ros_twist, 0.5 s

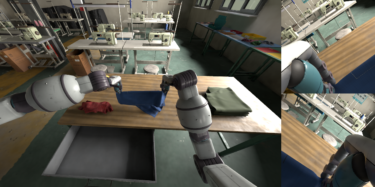R 690 -174 1007, 18 1 -98, 98 7 18, 0, tips 22 43 153, 31 61 154, 5 61 153. L 692 159 997, 17 -4 -98, -98 9 -17, 0, tips 21 -46 154, 31 -62 155, 5 -62 153. Base. Head 0 45. Camera 183 0 1472, 71 0 -71, 0 -100 0

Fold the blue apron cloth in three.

right_twist: {linear: {x: 0.009, y: -0.028, z: 0.135}, angular: {x: -0.06, y: -0.12, z: 0.00}}
right_gripper: {position: 0.000}
right_thumb: {thumb_x: 0.000, thumb_y: 0.000, thumb_z: 0.000}
right_index: {index_x: 0.000, index_y: 0.000, index_z: 0.000}
right_middle: {middle_x: 0.000, middle_y: 0.000, middle_z: 0.000}
left_twist: {linear: {x: 0.013, y: -0.048, z: 0.000}, angular: {x: -0.41, y: 0.09, z: -0.04}}
left_gripper: {position: 0.000}
left_thumb: {thumb_x: 0.000, thumb_y: 0.000, thumb_z: 0.000}
left_index: {index_x: 0.000, index_y: 0.000, index_z: 0.000}
left_middle: {middle_x: 0.000, middle_y: 0.000, middle_z: 0.000}
cmd_vel: {linear: {x: 0.000, y: 0.000}, angular: {z: 0.000}}
head: {pan: 0.00, tilt: 0.00}
